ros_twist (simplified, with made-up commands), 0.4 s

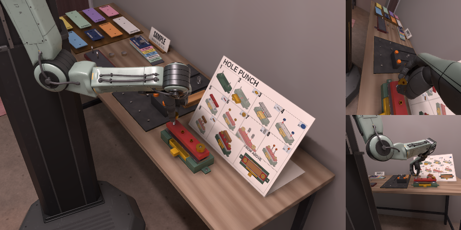R 187 383 102, 0 0 -100, -89 46 0, 18, tips 20 37 148, 31 72 150, 8 76 150, -14 51 67. Base. Camera 1073 6 921, -70 30 -65, 39 92 0

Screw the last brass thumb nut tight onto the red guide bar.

twist: {linear: {x: 0.003, y: -0.001, z: -0.011}, angular: {x: 0.00, y: 0.00, z: 0.00}}
gripper: {position: 0.003}
thumb: {thumb_x: 0.000, thumb_y: 0.000, thumb_z: 0.000}
index: {index_x: 0.000, index_y: 0.000, index_z: 0.000}
middle: {middle_x: 0.000, middle_y: 0.000, middle_z: 0.000}
ring: {ring_x: 0.000, ring_y: 0.000, ring_z: 0.000}
cmd_vel: {linear: {x: 0.000, y: 0.000}, angular: {z: 0.000}}
